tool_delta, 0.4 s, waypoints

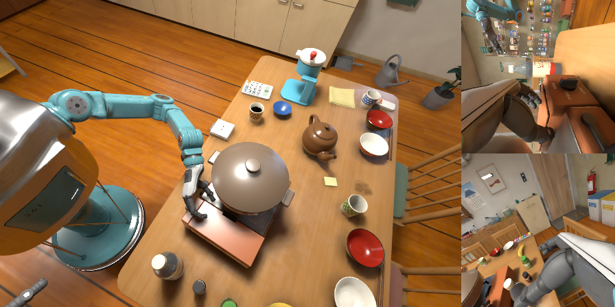R -280 462 -49, 69 47 56, 54 18 -82, 96, tips 15 -12 123, 21 106 124, 4 106 125. L -45 677 218, 58 67 -47, 41 26 87, 54, tips 15 -12 125, 21 -81 126, 4 -81 126. Camera 780, 4 85 53, 100 -5 0

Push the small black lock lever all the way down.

R500500500 L509512471505506509494t500496500i500503500m500502500
